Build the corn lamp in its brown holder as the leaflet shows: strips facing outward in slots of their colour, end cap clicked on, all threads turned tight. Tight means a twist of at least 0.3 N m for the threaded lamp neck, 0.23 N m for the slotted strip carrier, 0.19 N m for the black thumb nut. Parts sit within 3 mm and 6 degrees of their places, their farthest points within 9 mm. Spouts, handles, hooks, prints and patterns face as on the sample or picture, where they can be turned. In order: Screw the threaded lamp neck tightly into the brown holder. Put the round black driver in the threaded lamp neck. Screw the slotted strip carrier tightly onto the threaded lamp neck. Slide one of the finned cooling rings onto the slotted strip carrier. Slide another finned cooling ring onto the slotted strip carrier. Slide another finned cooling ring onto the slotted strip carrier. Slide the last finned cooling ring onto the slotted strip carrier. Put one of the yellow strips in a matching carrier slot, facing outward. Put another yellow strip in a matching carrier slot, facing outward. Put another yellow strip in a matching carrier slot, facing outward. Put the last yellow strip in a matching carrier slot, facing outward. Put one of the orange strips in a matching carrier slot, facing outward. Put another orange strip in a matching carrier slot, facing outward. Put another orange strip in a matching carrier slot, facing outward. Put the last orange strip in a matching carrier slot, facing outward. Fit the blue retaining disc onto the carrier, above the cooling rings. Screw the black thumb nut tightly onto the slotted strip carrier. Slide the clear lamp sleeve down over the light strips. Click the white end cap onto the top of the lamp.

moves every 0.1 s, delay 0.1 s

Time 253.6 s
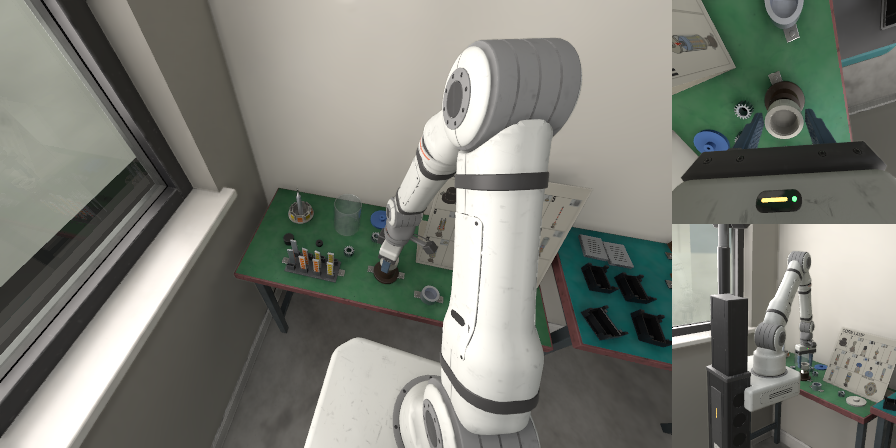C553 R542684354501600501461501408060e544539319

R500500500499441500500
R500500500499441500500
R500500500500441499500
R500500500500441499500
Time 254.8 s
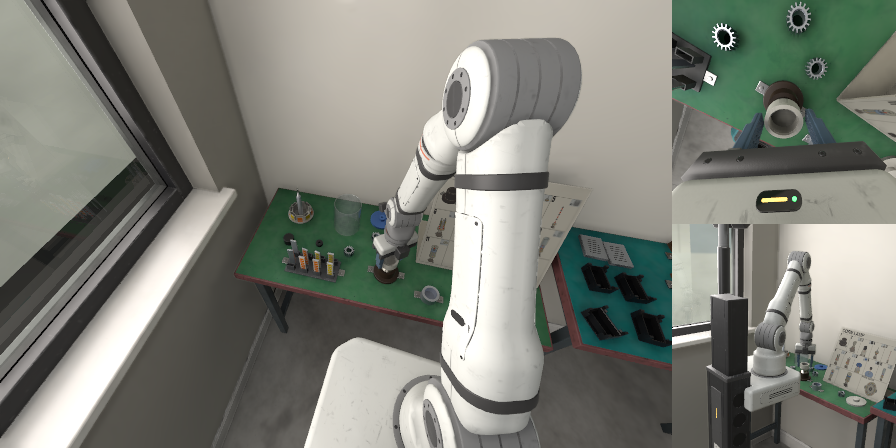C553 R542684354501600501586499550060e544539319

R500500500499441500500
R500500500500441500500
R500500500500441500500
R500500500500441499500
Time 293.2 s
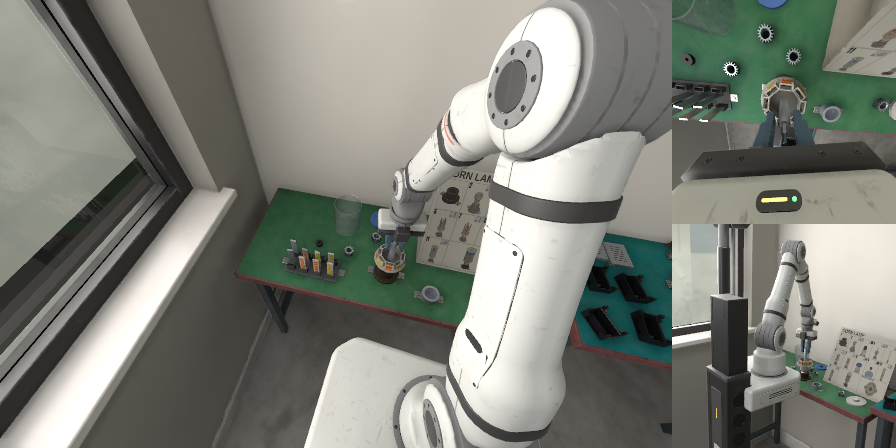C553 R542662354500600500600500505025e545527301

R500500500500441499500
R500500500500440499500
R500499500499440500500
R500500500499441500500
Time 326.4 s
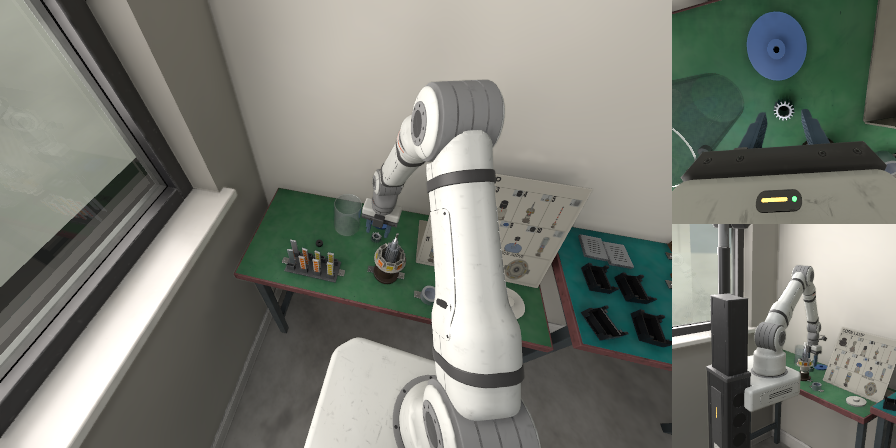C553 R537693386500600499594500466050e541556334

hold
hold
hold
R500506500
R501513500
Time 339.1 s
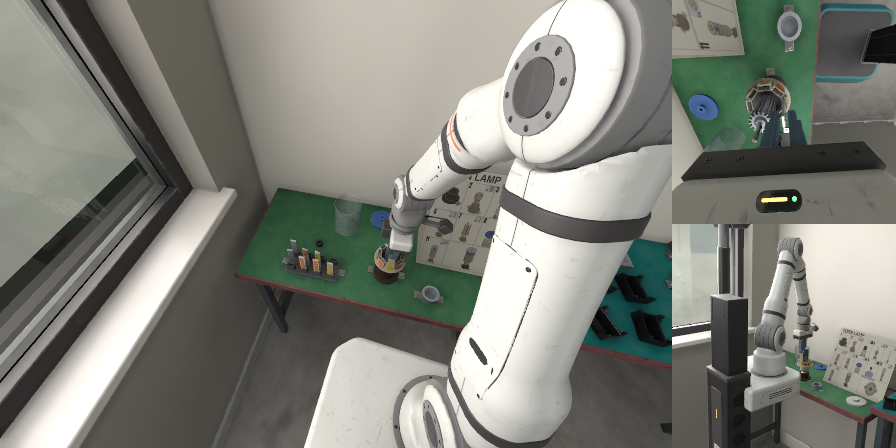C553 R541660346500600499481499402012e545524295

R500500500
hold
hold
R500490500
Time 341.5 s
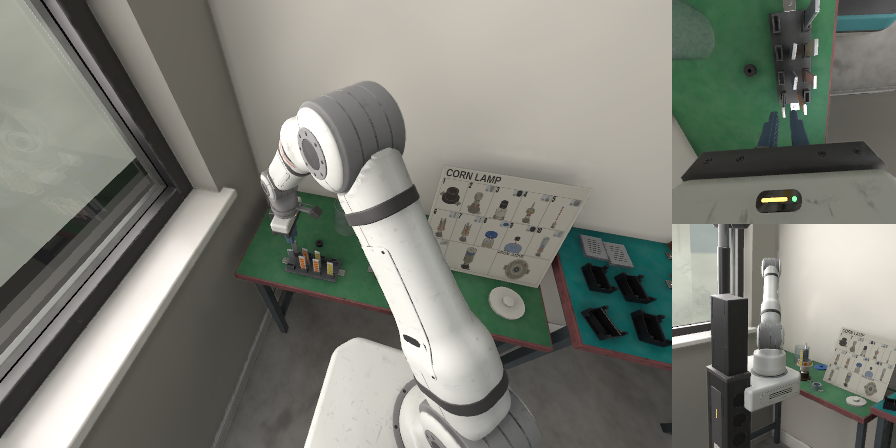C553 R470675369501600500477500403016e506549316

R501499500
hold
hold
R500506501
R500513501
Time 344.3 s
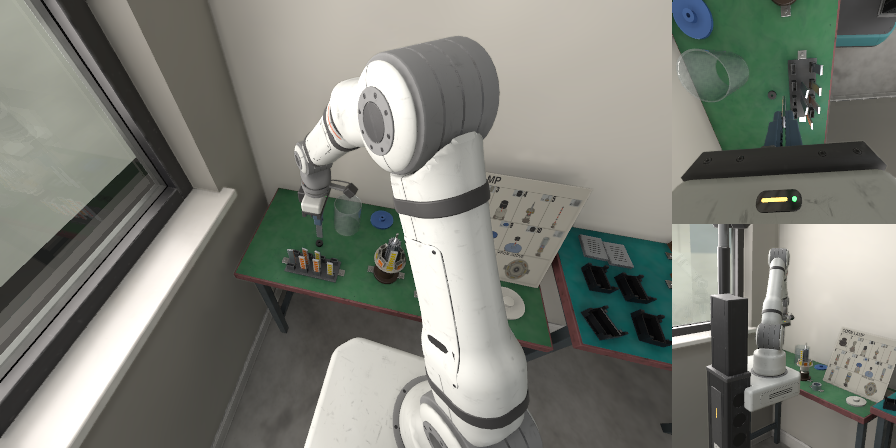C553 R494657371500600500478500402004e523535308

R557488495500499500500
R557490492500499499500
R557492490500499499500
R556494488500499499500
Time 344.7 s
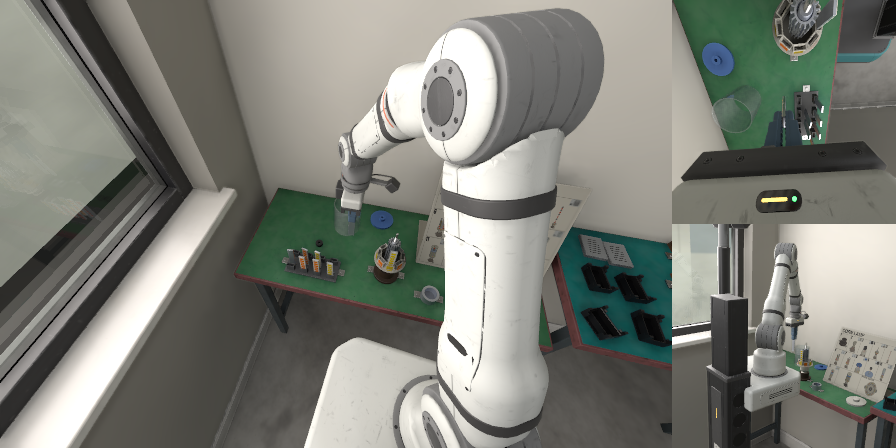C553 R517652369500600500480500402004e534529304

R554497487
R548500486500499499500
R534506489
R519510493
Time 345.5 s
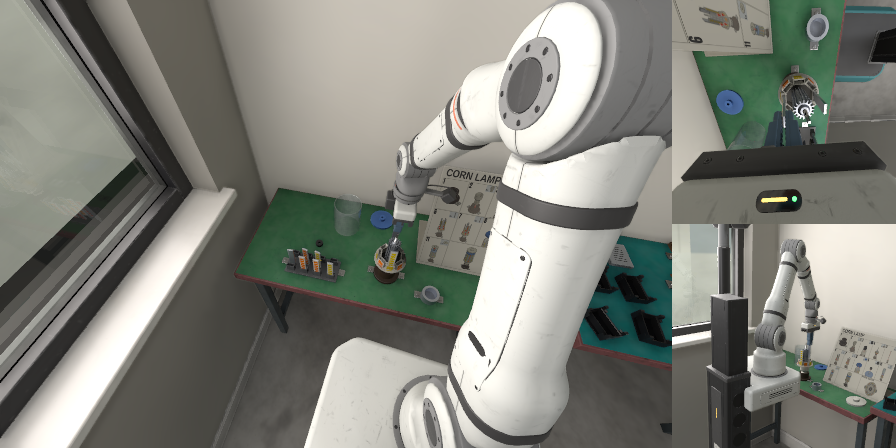C553 R544653362501600500481500402004e546526299

R499502501
R499505501
R499510501
R499514500
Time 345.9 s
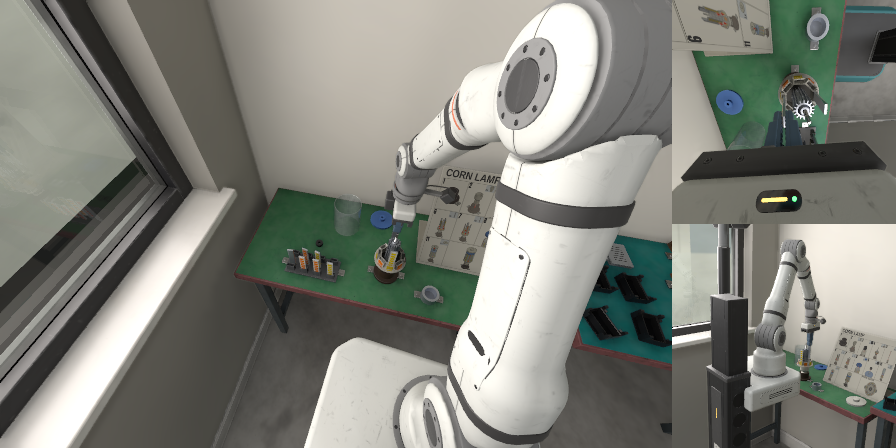C553 R544654362501600500481500402004e546526300

R500516500
R500515500
R500509500
hold
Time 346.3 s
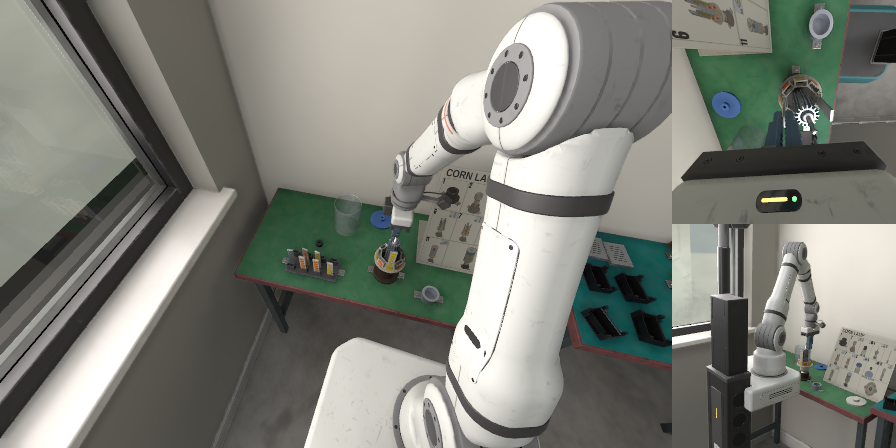C553 R544660362501600499481500402004e546529304

hold
R500500500500500501510
R500500500500500501506
R499500500500500500500
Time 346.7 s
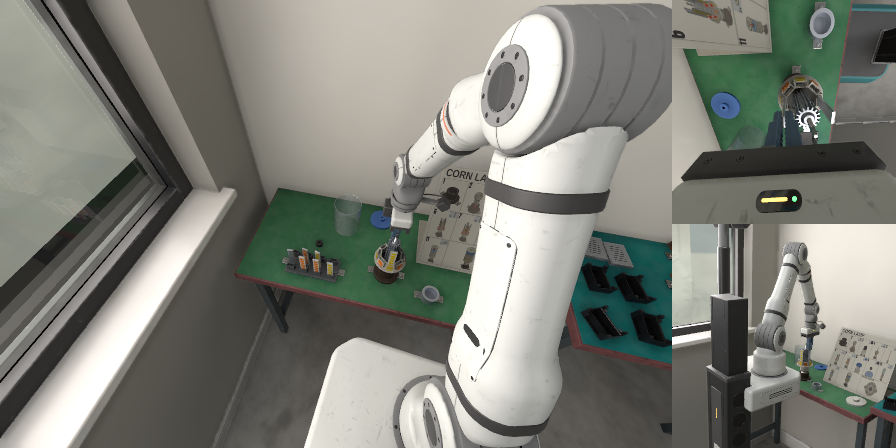C553 R544661362501600500481500402004e546529305

hold
hold
hold
hold
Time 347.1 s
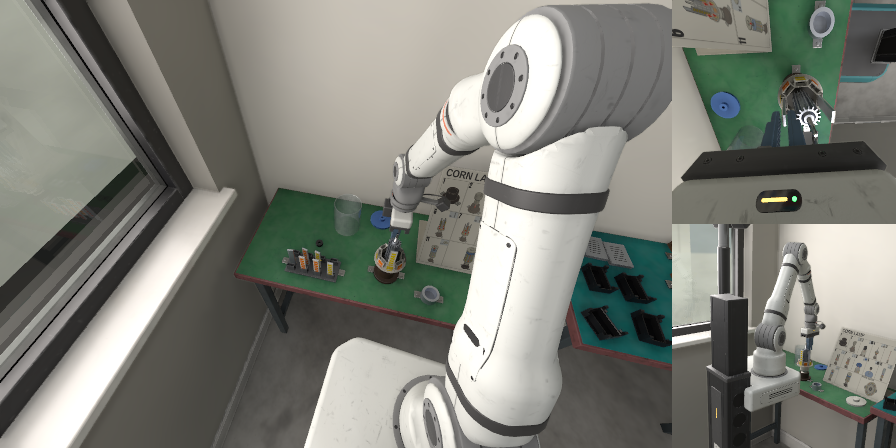C553 R543661362501600500481500402010e546529305

R500490500
R500481500
R495480503
R487486506500500500506
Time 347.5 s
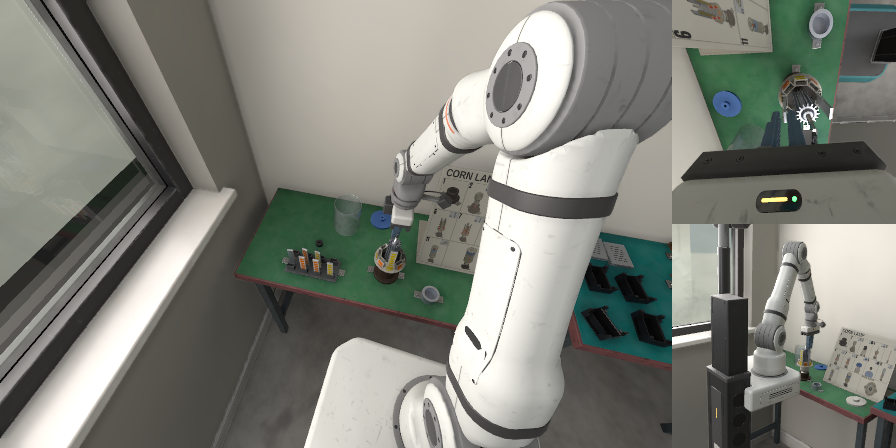C553 R543657362501600500481500402010e546527302

R472494511
R459501512500501500500
R452508507
R450512501500502501500
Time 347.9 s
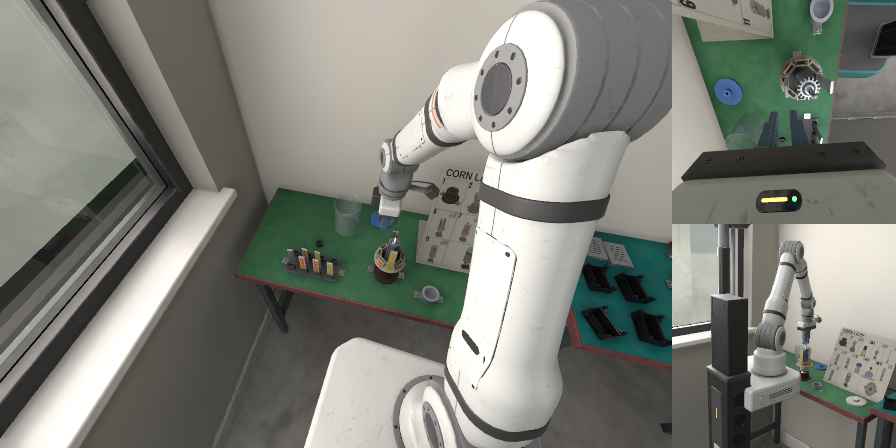C553 R533654366501600500481500402016e541528302

R452515493
R454517486
R457520478500501500500
R461521473500502500500
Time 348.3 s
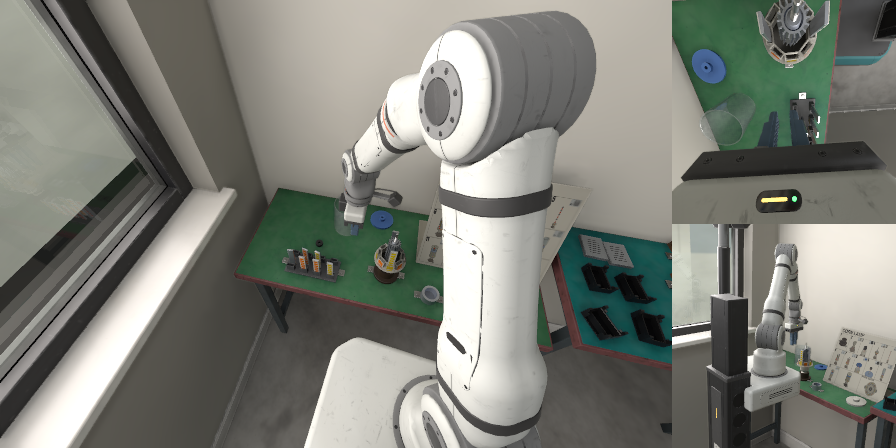C553 R514660364501600500479500402016e532531305

R468524470
R476525471500501501500
R486524479
R493520489
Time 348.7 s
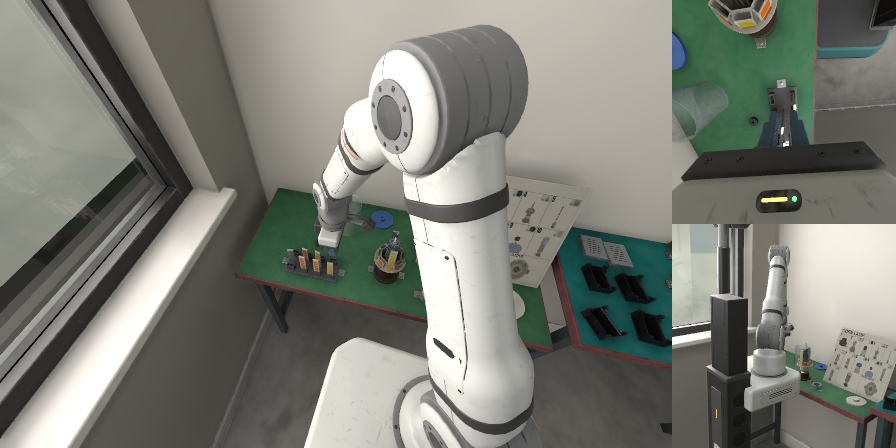C553 R500669352501600500477500403016e523533306

R498512496
hold
hold
hold
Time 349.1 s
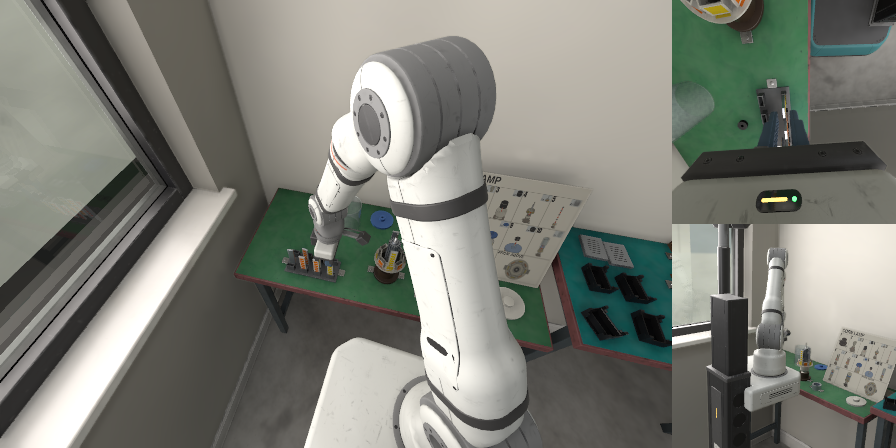C553 R498675349500600500477500403016e520536308

R499504501500499500500
R499508501
R499512500500499500500
R500512500
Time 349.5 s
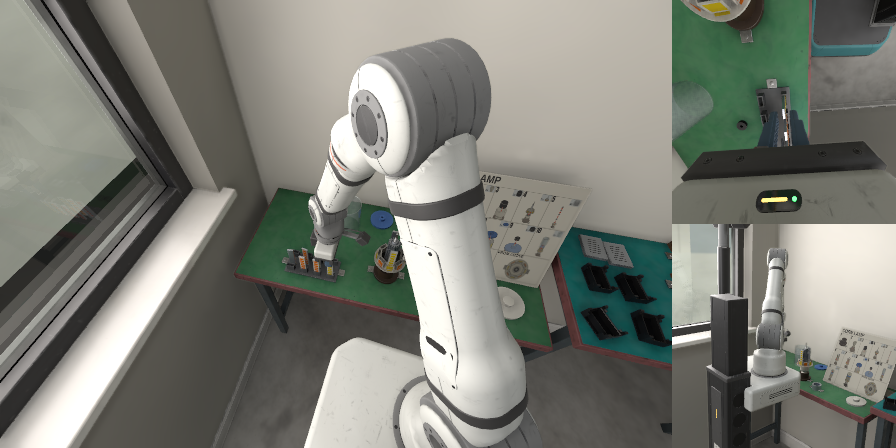C553 R498676350500600500478500403016e519537309

R500511500
R500509500
R500506500
hold
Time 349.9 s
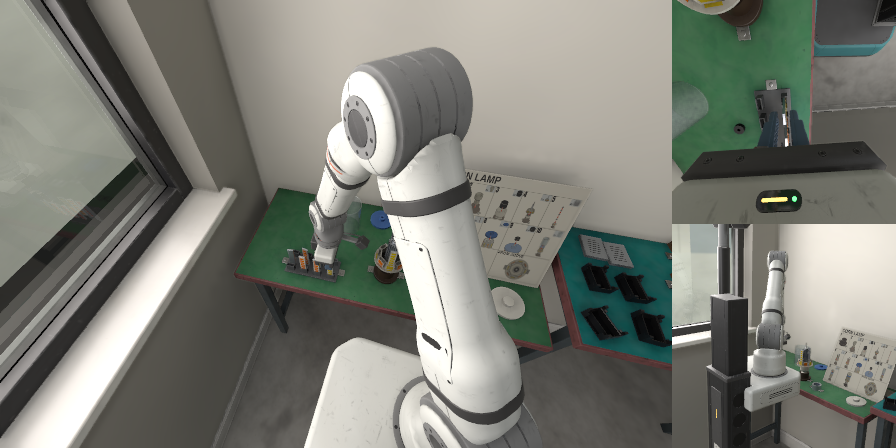C553 R498681350500600500478500402016e518540312

hold
R500499500500500500484
hold
hold
hold
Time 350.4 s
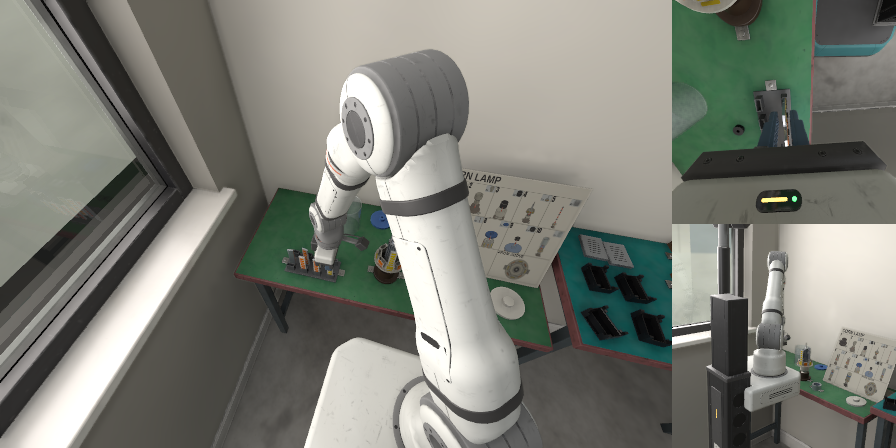C553 R498681350500600500478500402013e517540312

hold
hold
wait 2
R500487500
R501473499500499500500
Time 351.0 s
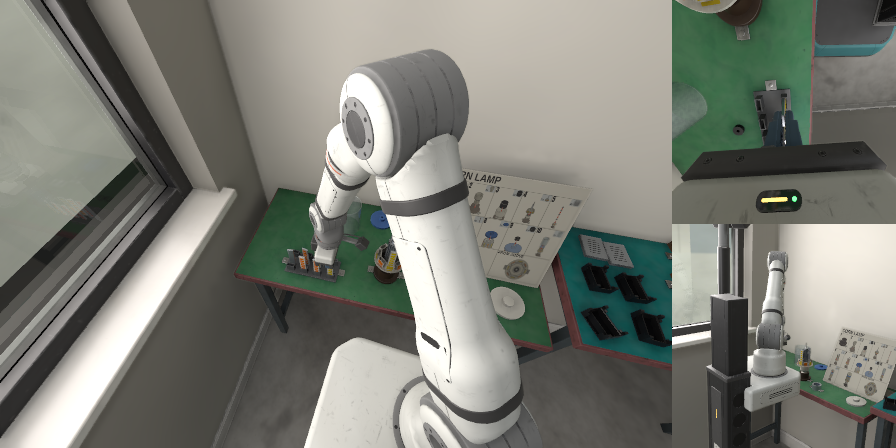C553 R498681350500600500478500402004e517540312

R503457498500494500500
R506449495500487500500
R512446491500476500500
R520449487500467500500
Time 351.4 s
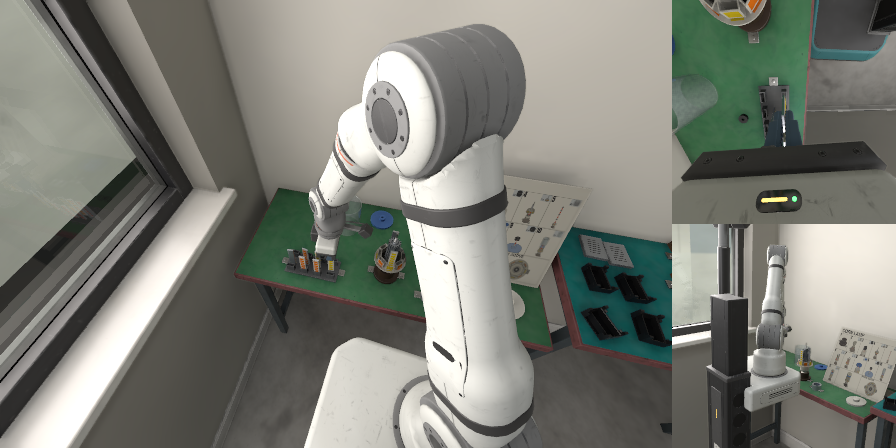C553 R499666349500600500487500401004e523531302

R529454484500462500500
R535459485500461499500
R541464487500460499500
R546468491499460499500
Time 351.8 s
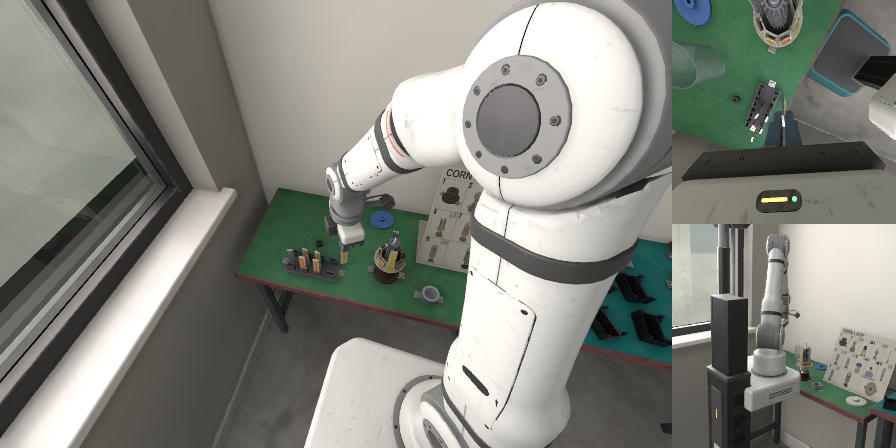C553 R510647343500600500536501407004e535521284

R550473498499460499500
R552477504500460499500
R552482512500460499500
R551486519500462499500
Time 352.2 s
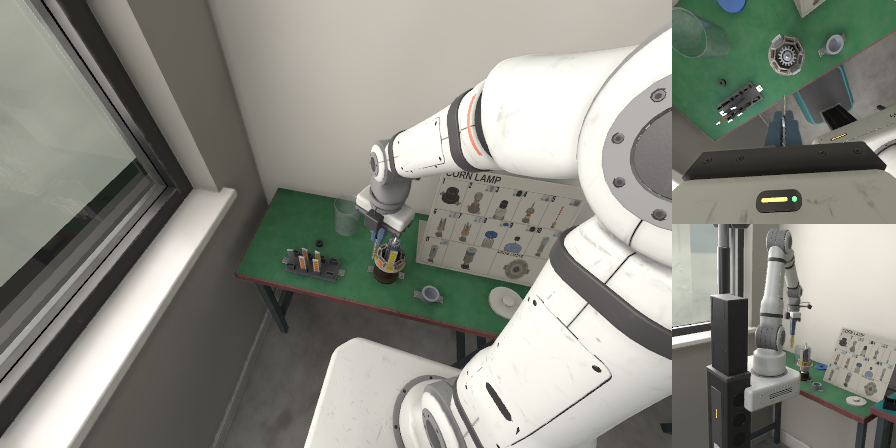C553 R529635341500600500580500440004e544517272

R545493525500470499500
R537500526500480499500
R523511518500490499500
R511523509
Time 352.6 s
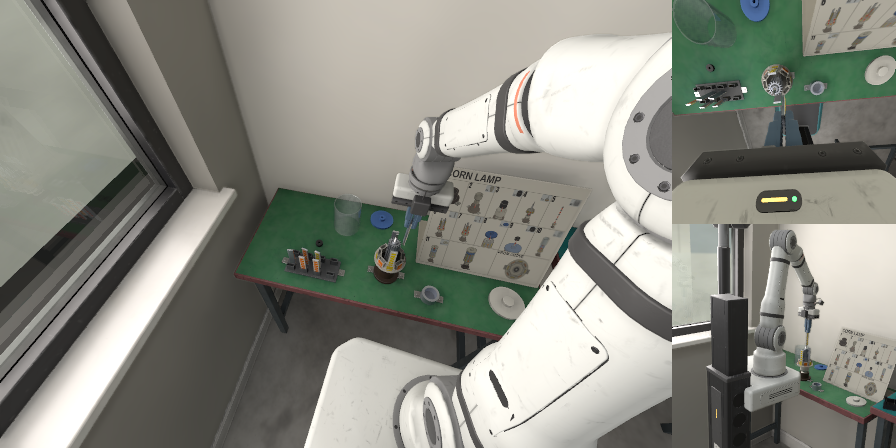C553 R547632350500600500598500479004e548517275

R503537503
R500545501
R500541500
R500529500
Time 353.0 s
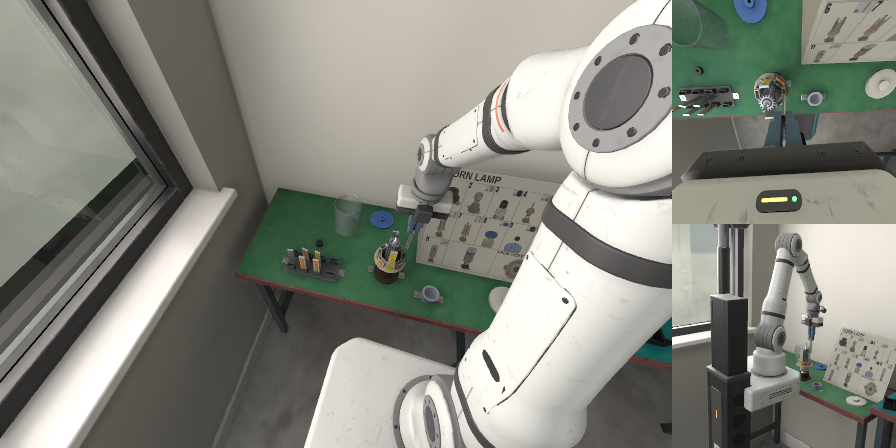C553 R550645352500600499598499482004e549521287

R500515499
hold
hold
hold
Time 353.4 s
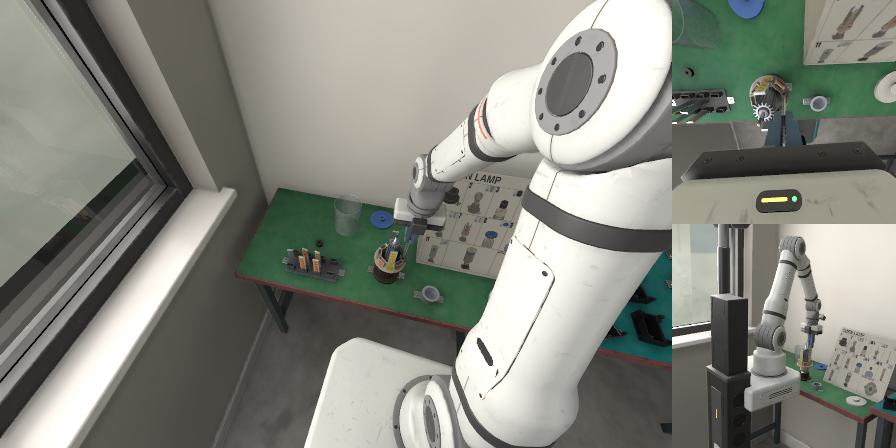C553 R550653352500600500598500482004e549523293

hold
R500502501
R500505501
R500510500
R500514500
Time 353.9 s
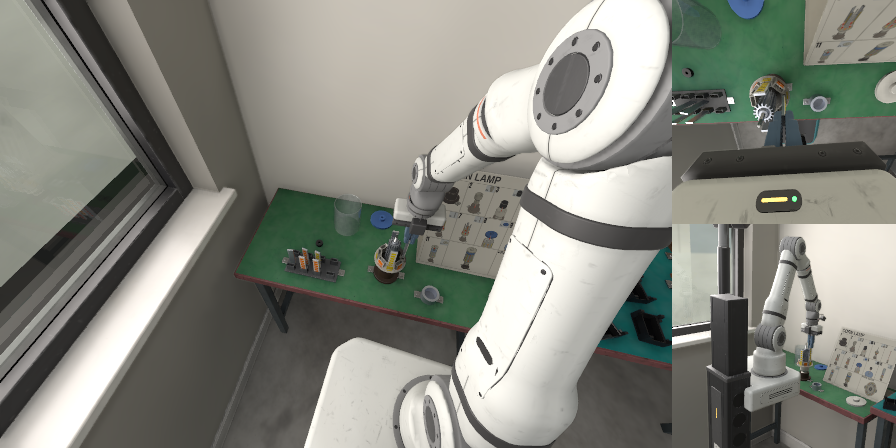C553 R550654352500600500598500481004e549523294

R500515500
R500514500
R500508500
hold
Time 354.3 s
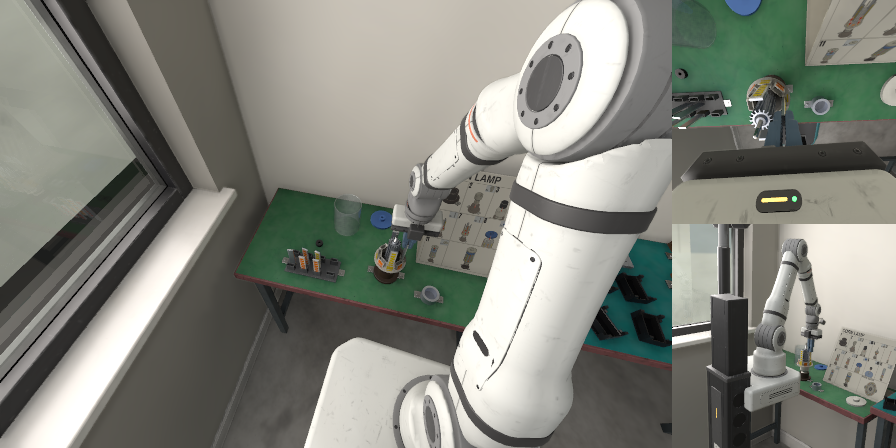C553 R550660352500600499598500481004e549525298

hold
R500501500
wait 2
R500501500500500500510
R500501500500500500506
hold
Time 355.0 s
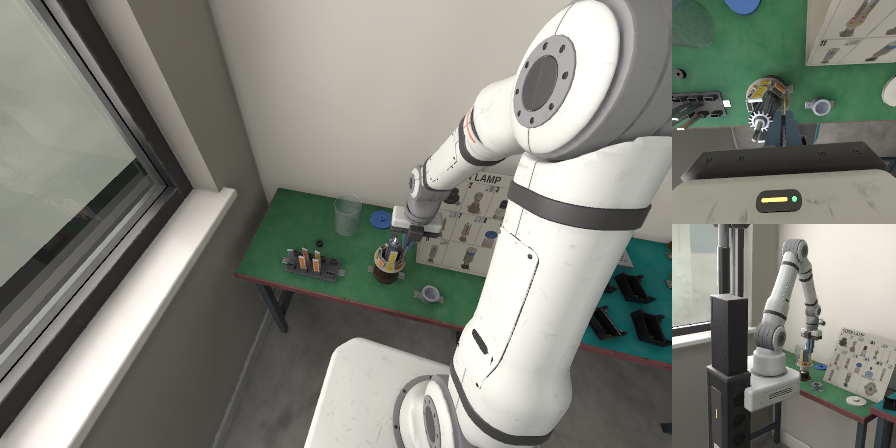C553 R550660352500600499598500481006e549526299

hold
hold
hold
hold
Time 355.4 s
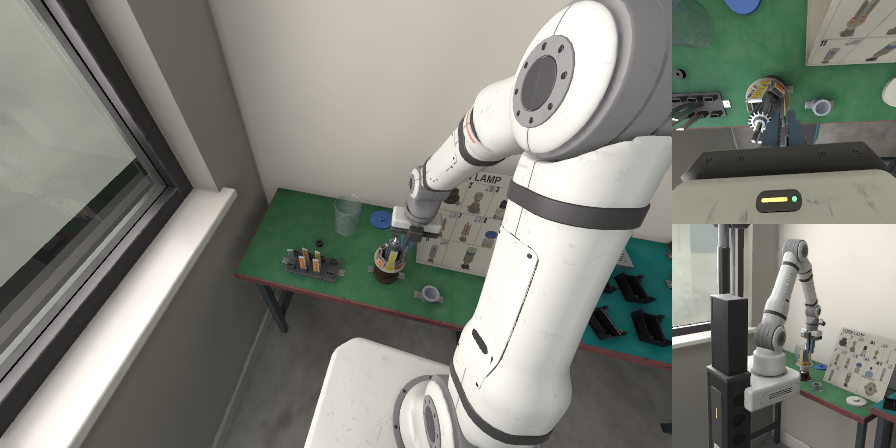C553 R550661352500600499598500481010e549526299

hold
hold
R500487500500500500503
R500473500
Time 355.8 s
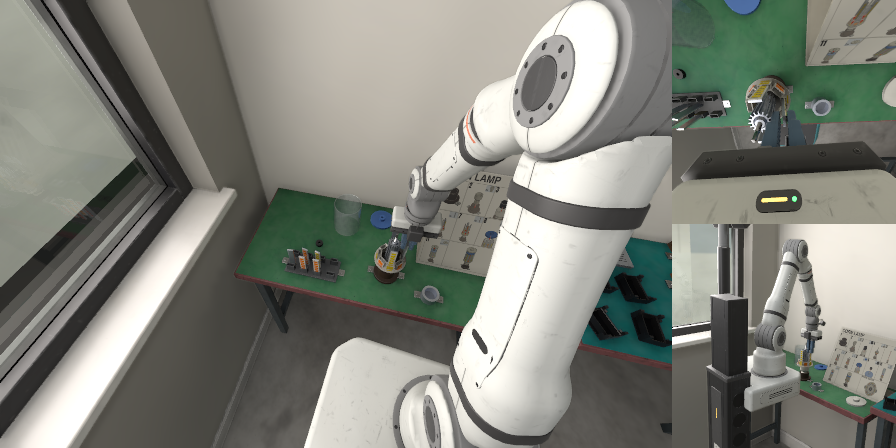C553 R550660352500600499598500481010e549526299

R500459500
R499455500
R496463501
R490476500500498500500
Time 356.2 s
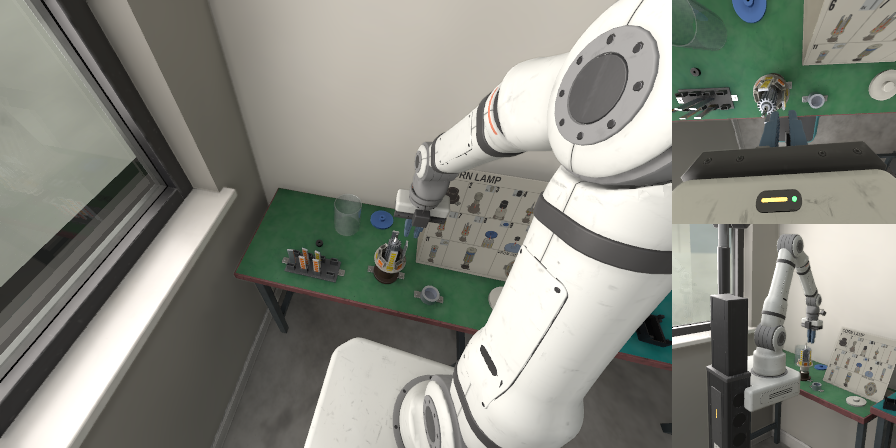C553 R550644352500600500598500481013e549521288

R475491503500491500500
R459503505500483500500
R449512506500474500500
R446516506500469500500
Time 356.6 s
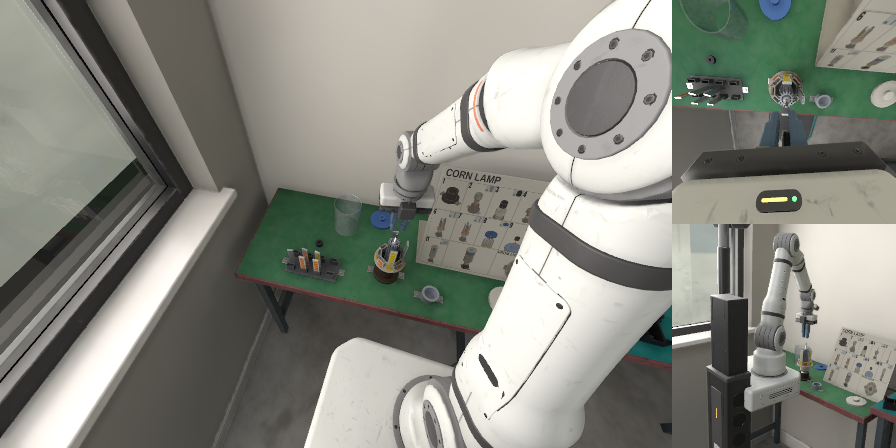C553 R538642354501600500600499497013e546520285

R446518505500466500500
R447521505500466501500
R448524506500465501500
R449525506500465501500
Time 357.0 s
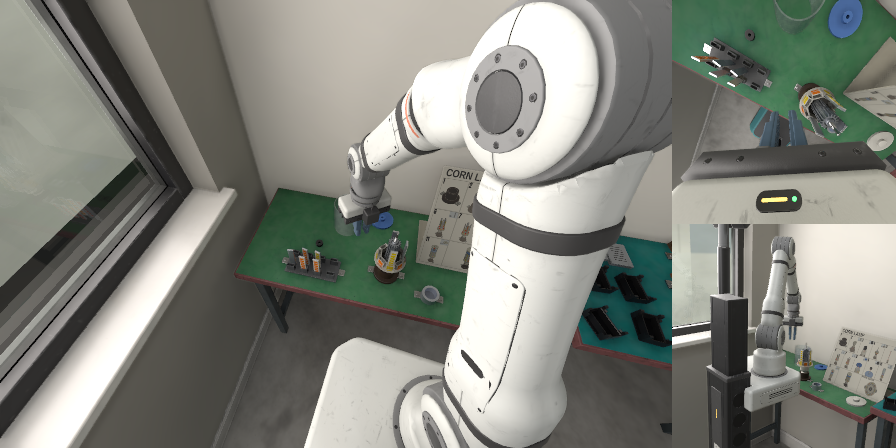C553 R516649356501600500590499543013e537524292

R450528505500465500500
R452532504500467500500
R459537504500470501500
R467539504500475501500
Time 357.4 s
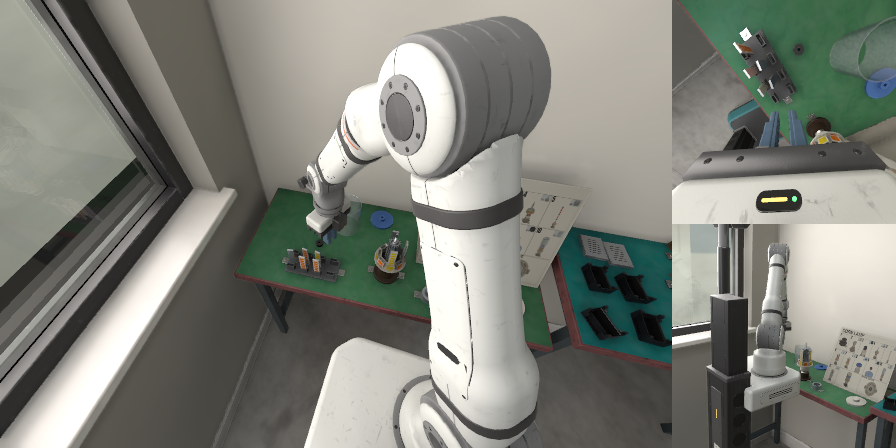C553 R496661358501600500560499580013e525531302

R480534503501484501500
R490526501501492501500
R498514500
R500505500500500500500
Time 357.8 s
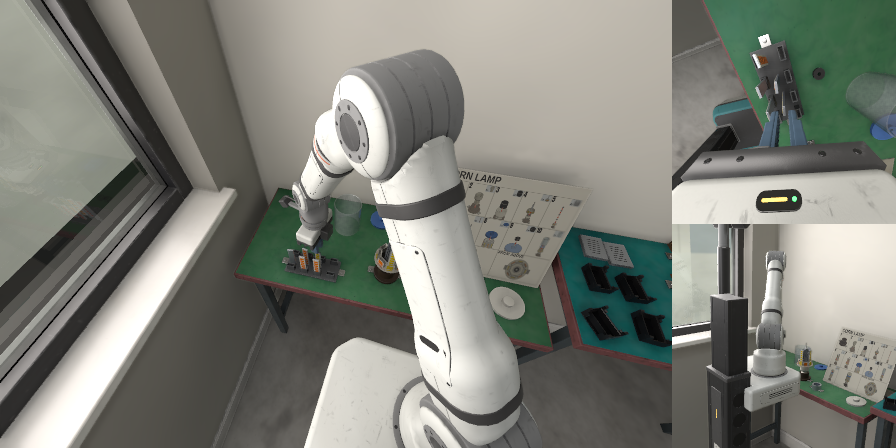C553 R489674359500600500542500591013e516539311

hold
hold
R500507500
R500514500500501500500
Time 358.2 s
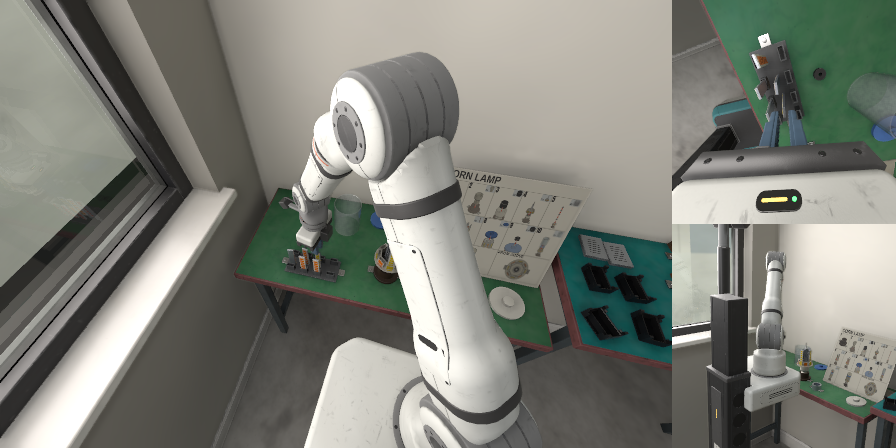C553 R489675359500600500543500590013e515540312

R500518500
R500515500
R500509500
hold
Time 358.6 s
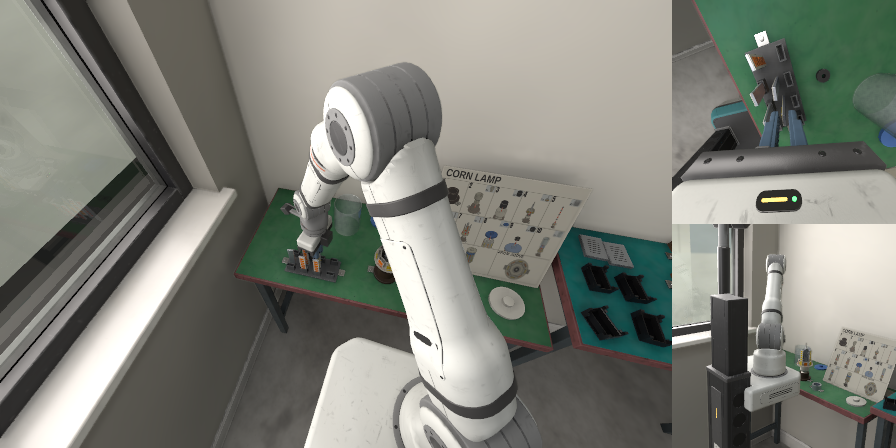C553 R489681359500600500544500590013e513544315

hold
R501499500500500500487
hold
R500500500
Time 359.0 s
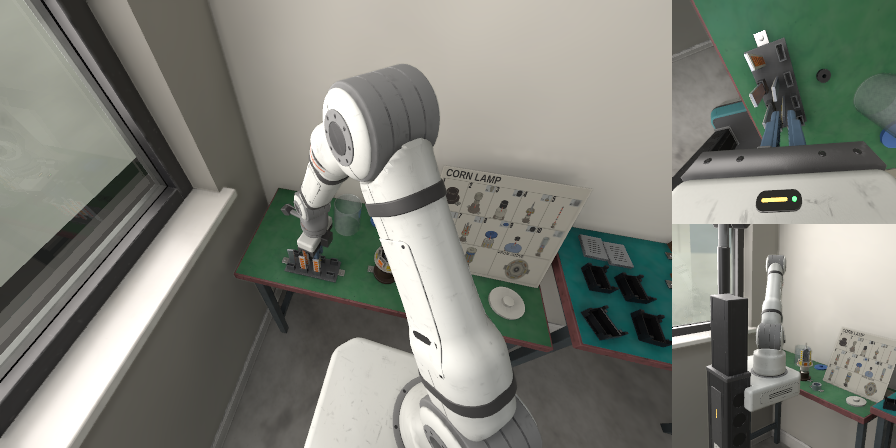C553 R489682359500600500544500590006e513544315

hold
hold
hold
R500488500
R501474500500501500500
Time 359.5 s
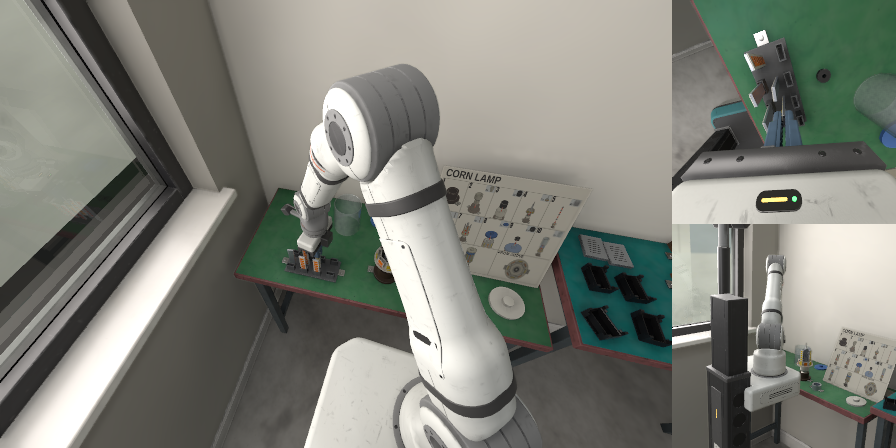C553 R489681359501600500544500590004e513544315

R508462499500507500500
R516459498500515500500
R529461498500527500500
R539467497500537500500
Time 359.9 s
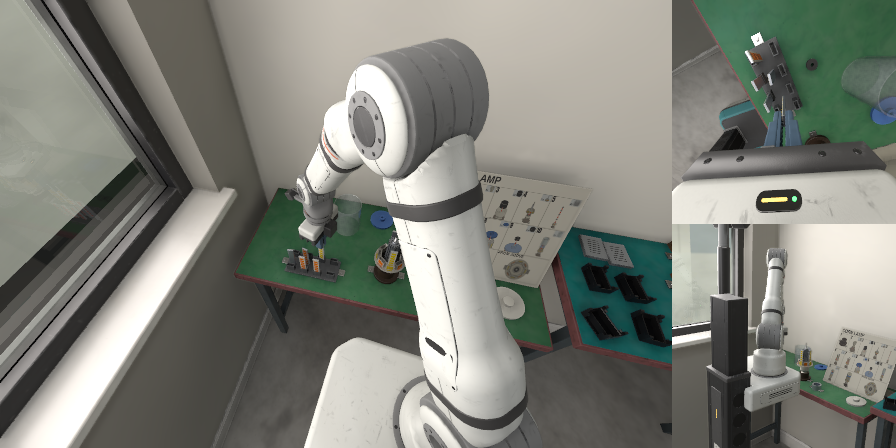C553 R493666359500600500556499583004e519536308

R546473497500543500500
R548477496499545500500
R550480496499545500500
R551482496500544500500
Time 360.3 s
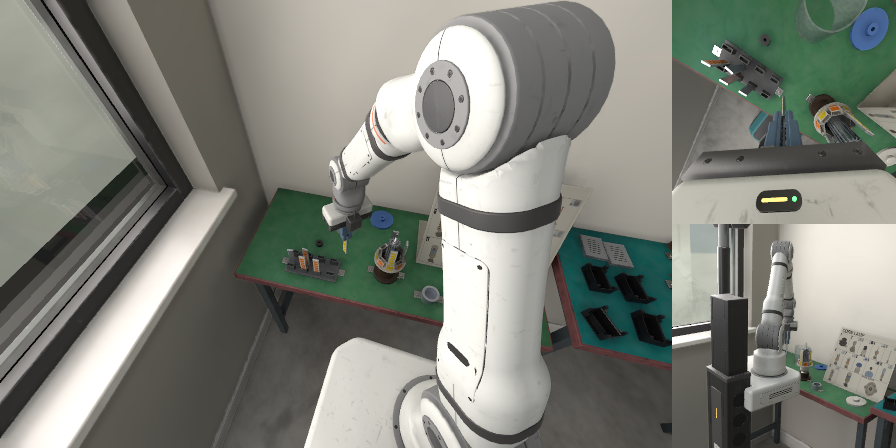C553 R512656357500600500593500536004e531528300

R550486496500539500500
R545492496500533500500
R532501498500521499500
R519508499500509499500
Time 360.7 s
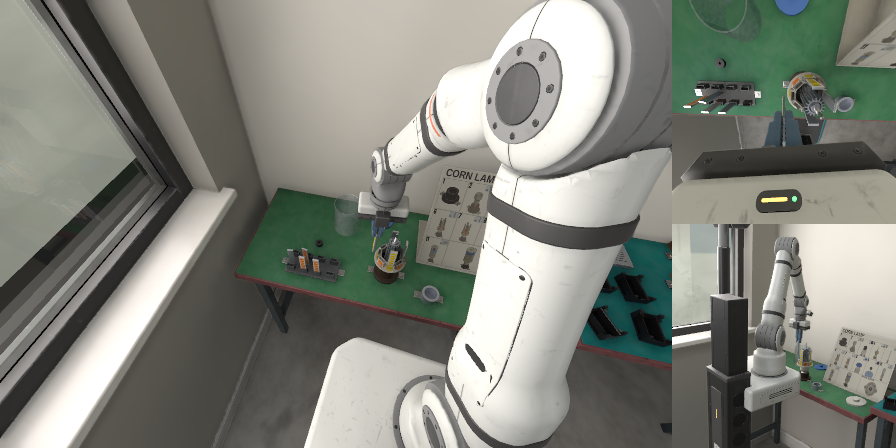C553 R531651356499600500599501485004e541524294

R507507500
R502503500
R500500500500500500500
hold
hold
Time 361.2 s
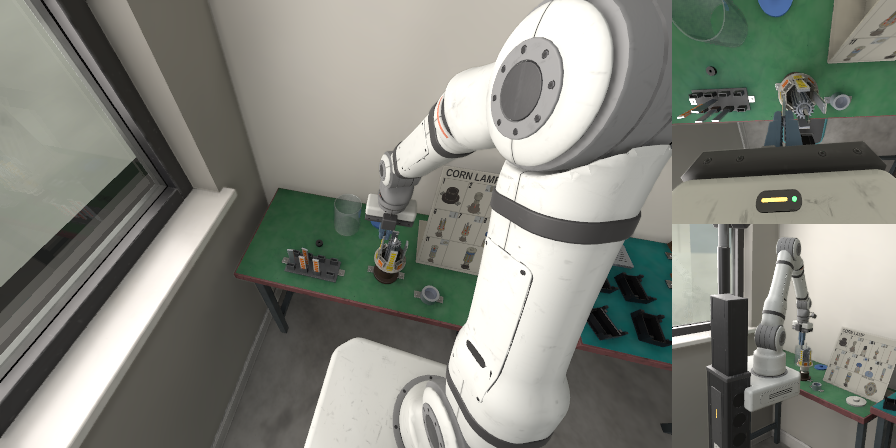C553 R534653355500600500598500481004e543524295

R500502500
R499505500
R499510500
R500513499
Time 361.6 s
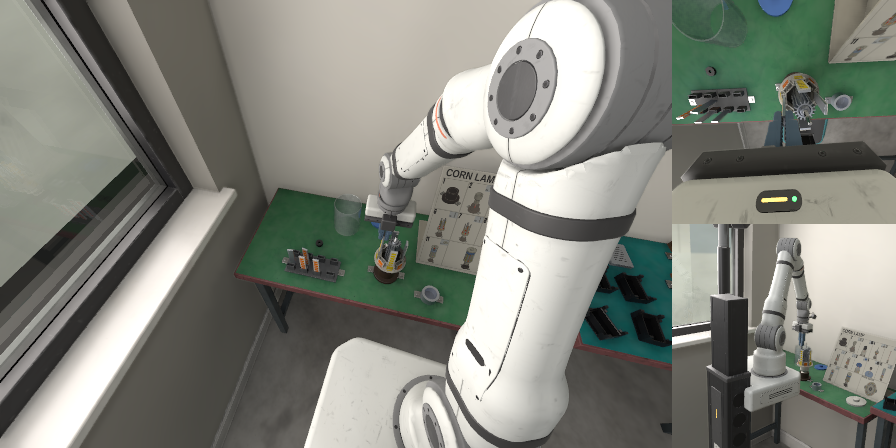C553 R534655356500600500598500481004e542525296

R500515499
R500514500
R500509500
hold
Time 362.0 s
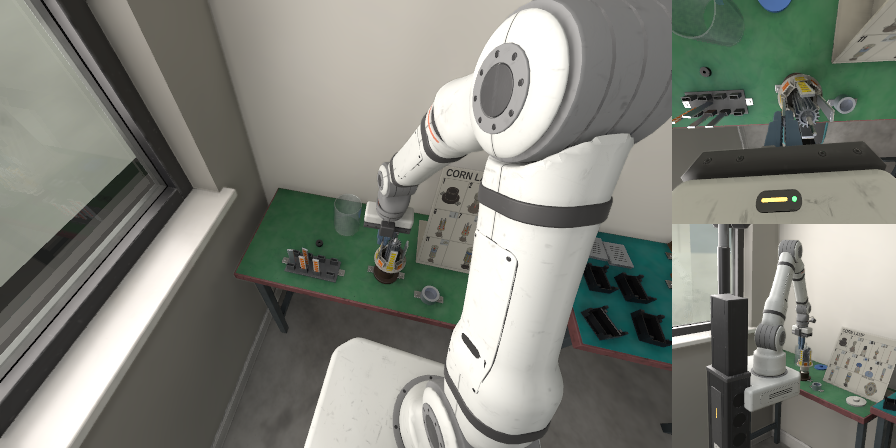C553 R534660355500600500598500481004e542527300

hold
hold
hold
hold
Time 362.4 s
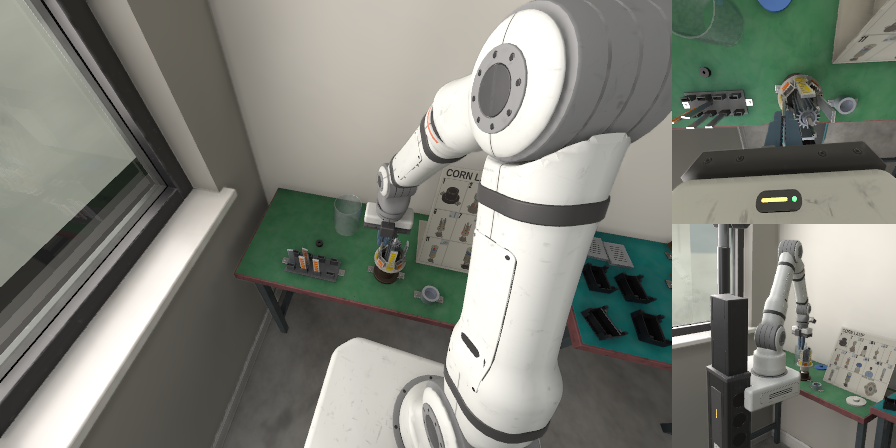C553 R534660355500600500598500481004e542527301

R500500500500500500510
R500500500500500500506
hold
hold
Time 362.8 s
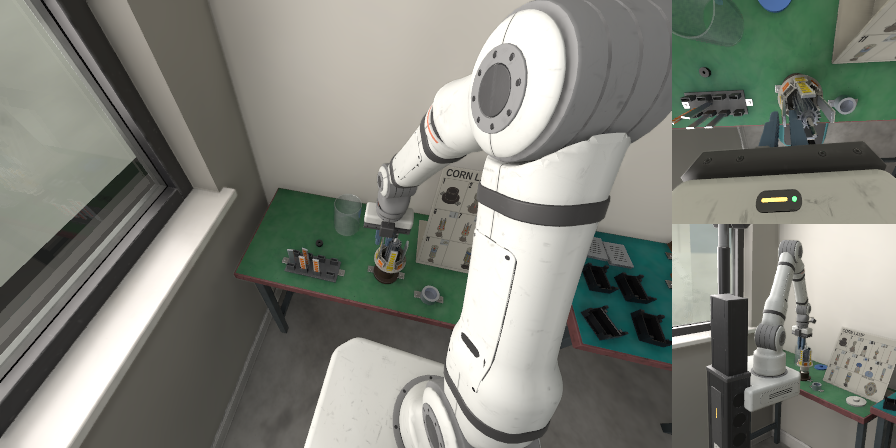C553 R534660355500600500598500481011e542527301

R500500500
hold
hold
hold
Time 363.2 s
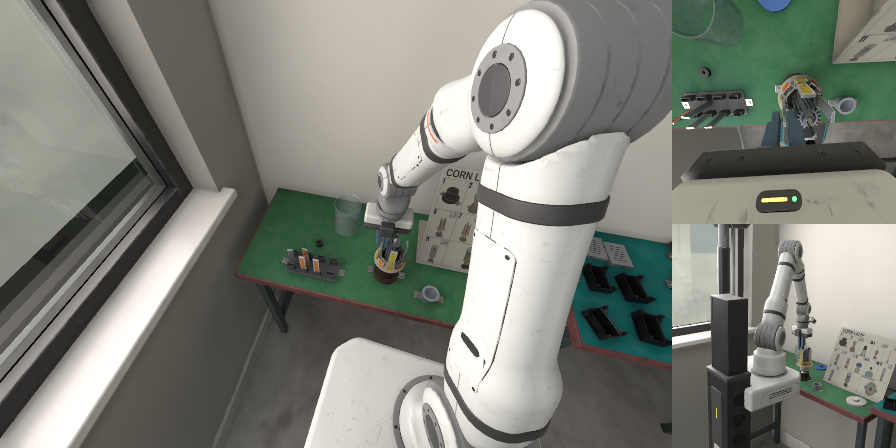C553 R534661355500600500598500481010e542527301

hold
hold
hold
hold
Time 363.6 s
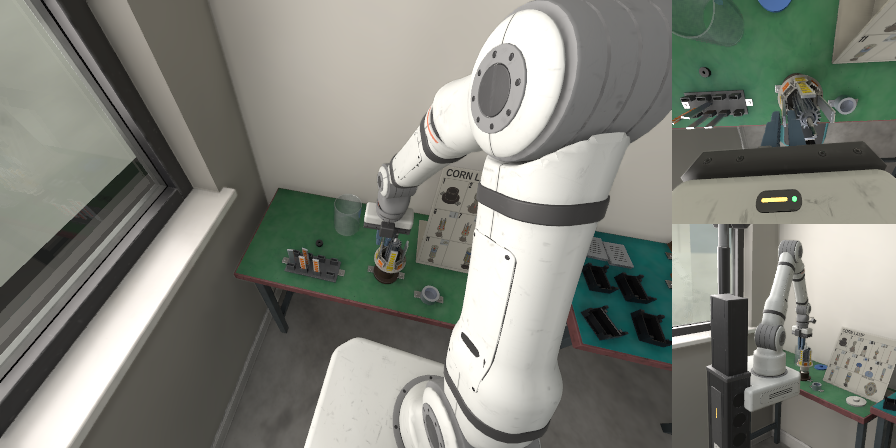C553 R534661355500600500598500481010e542527301

R500490500
R499481500
R491479499500497500500
R482487498499491500506
